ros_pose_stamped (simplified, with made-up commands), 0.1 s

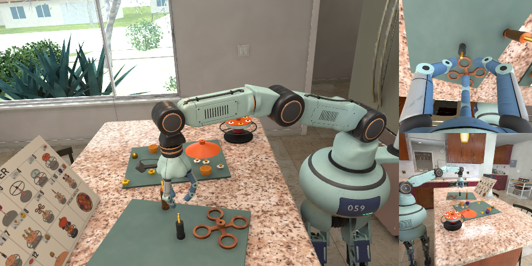R 267 -638 1063, 0 0 -100, -93 38 0, 38, tips 0 -27 147, 24 14 147, -23 14 147. Base. Camera 962 -527 1590, -91 -4 -42, -2 100 -6
pose: {position: {x: 0.2673, y: -0.6380, z: 1.0633}, orientation: {x: 0.558, y: -0.830, z: -0.002, w: 0.001}}
gripper: {position: 0.0382}
thumb: {thumb_x: 0.0000, thumb_y: -0.0273, thumb_z: 0.1469}
index: {index_x: 0.0235, index_y: 0.0136, index_z: 0.1467}
middle: {middle_x: -0.0231, middle_y: 0.0136, middle_z: 0.1467}
base: {forward: 0.0000, left: 0.0000, turn_left: 0.000}

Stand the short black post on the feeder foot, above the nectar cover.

pose: {position: {x: 0.2766, y: -0.6424, z: 1.0483}, orientation: {x: 0.566, y: -0.825, z: 0.000, w: -0.001}}
index: {index_x: 0.0235, index_y: 0.0134, index_z: 0.1467}
middle: {middle_x: -0.0230, middle_y: 0.0137, middle_z: 0.1467}
